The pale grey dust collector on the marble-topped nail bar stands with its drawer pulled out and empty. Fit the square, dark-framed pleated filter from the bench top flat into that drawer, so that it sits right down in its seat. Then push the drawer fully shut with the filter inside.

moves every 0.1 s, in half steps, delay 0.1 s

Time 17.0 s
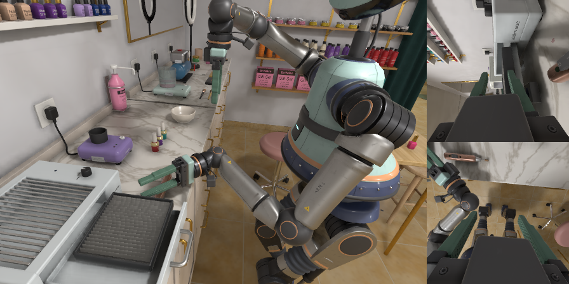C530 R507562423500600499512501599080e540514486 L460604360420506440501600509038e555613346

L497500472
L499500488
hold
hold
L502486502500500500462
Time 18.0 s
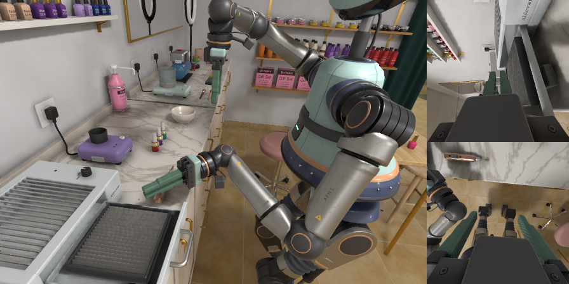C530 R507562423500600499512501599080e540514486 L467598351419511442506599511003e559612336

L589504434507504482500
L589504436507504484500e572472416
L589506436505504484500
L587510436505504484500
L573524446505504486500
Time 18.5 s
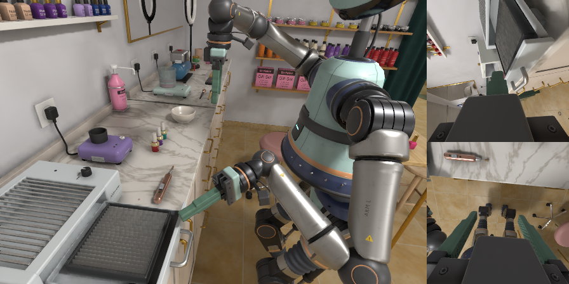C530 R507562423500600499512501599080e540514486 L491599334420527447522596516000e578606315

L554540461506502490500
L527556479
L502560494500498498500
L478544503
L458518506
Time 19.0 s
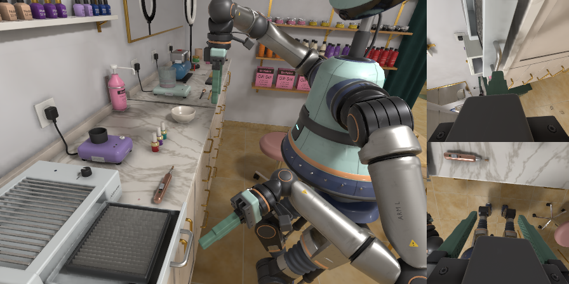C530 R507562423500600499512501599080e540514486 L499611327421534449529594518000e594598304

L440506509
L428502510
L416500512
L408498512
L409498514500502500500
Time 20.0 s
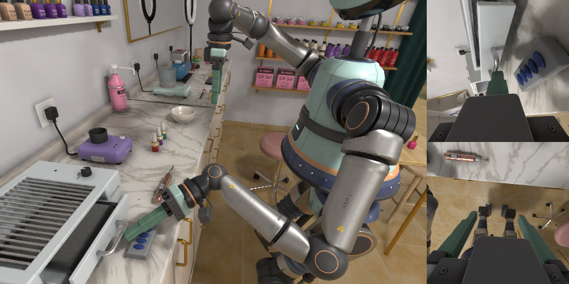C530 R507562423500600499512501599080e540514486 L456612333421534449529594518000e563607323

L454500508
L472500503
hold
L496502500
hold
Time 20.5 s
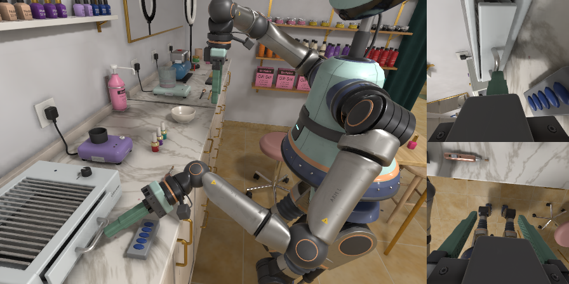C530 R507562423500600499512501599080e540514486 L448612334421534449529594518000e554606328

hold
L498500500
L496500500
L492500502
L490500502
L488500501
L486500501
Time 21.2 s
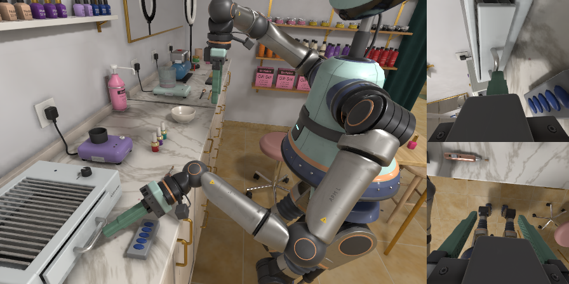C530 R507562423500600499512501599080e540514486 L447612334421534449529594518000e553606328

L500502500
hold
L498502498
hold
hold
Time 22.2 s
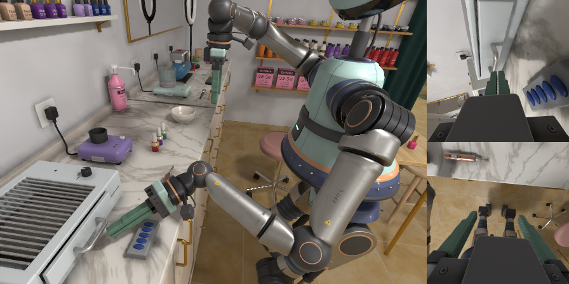C530 R507562423500600499512501599080e540514486 L451611333421534450529594518006e556606326

L580450488500500500540
L580444488500498500540
L564450491500498500540
L544464492500500500540
L522480495498500500533
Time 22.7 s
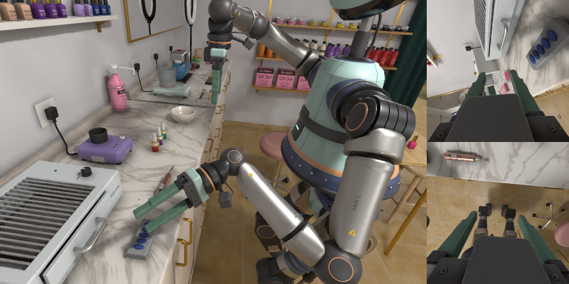C530 R507562423500600499512501599080e540514486 L469598331420534450528594518051e565605317

hold
L500500500500498500500
hold
hold
hold
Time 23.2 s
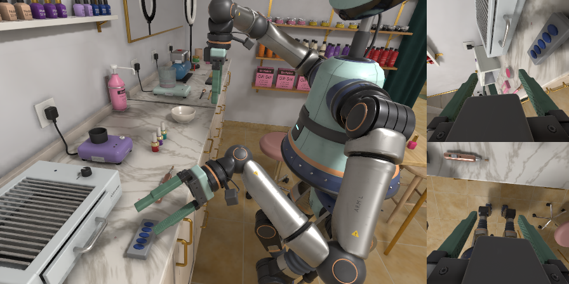C530 R507562423500600499512501599080e540514486 L471597331421534449529594518080e566604316

L500500500
hold
hold
hold
hold
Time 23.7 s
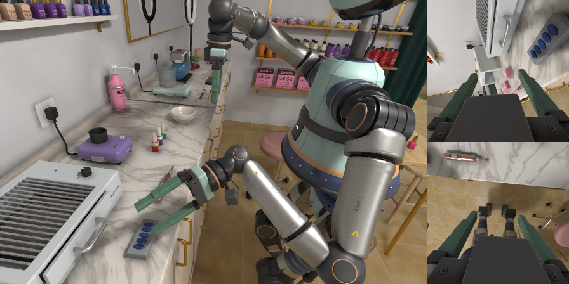C530 R507562423500600499512501599080e540514486 L471597331421534449529594518080e566604316

hold
hold
hold
hold
hold
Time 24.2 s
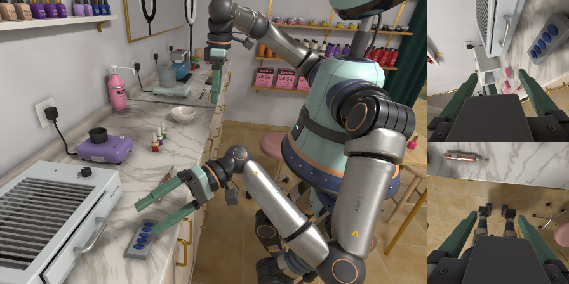C530 R507562423500600499512501599080e540514486 L471597331421534449529594518080e566604316

done
